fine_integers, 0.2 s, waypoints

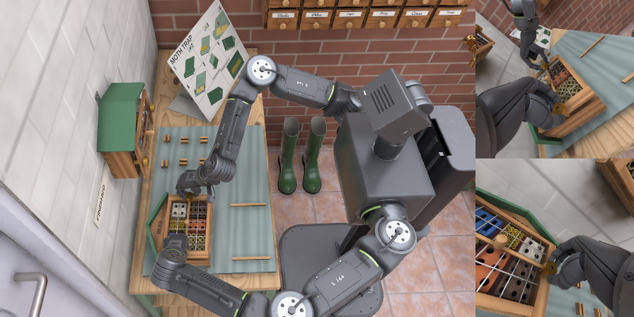R 579 -33 918, 3 -1 -100, 96 -26 3, 16, tips 7 24 104, 20 54 105, 5 53 105, -8 35 47, -18 34 43. L 590 155 918, 0 -3 -100, 0 100 -3, 18, tips 12 -23 104, 20 -55 105, 5 -54 105, -8 -35 47, -18 -35 43. Base. Camera 457 539 1953, -3 -56 -83, -100 4 1
57902,-3307,91775,24761,18936,281,1618,660,2446,10361,2006,5373,10463,536,5275,10494,-819,3480,4749,-1824,3433,4305,58975,15453,91825,-28,31395,-549,1828,1233,-2343,10426,1998,-5502,10500,471,-5359,10507,-806,-3483,4737,-1841,-3535,4269,0,0,0

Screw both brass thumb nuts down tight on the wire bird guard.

57929,-3241,91908,25291,18120,196,83,1966,4713,9484,1792,4316,10108,441,4254,10006,-826,3464,4747,-1817,3506,4313,58969,15407,91832,-35,31399,-550,327,1433,-3943,9926,1898,-4702,10300,537,-4659,10207,-906,-3583,4637,-1819,-3555,4238,-4,0,5
